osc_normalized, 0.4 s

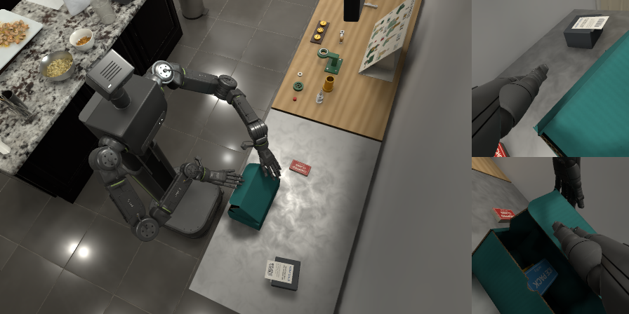R 435 -13 165, 26 9 -96, 91 30 28, 26, tips 46 87 62, 22 120 81, 3 131 83, -14 122 80, -33 103 71. L 567 93 200, -20 -22 -95, -92 37 10, 24, tips 46 -87 62, 22 -118 85, 3 -129 85, -15 -122 82, -33 -104 71. Base. Camera 801 -444 1549, -24 36 -90, 91 40 -9

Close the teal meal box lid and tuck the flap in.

[-0.041, -0.004, -0.076, -0.011, 0.024, -0.003, 0.42, 0.000, 0.000, 0.000, 0.000, 0.000, 0.000, 0.003, -0.008, 0.010, -0.006, 0.000, 0.007, 0.000, 0.000, 0.000, 0.060, -0.130, -0.341, -0.053, 0.238, -0.087, 0.43, 0.000, 0.000, 0.000, 0.005, -0.018, -0.017, 0.000, 0.000, 0.000, 0.000, 0.000, 0.000, 0.000, 0.000, 0.000, 0.000, 0.000, 0.000]
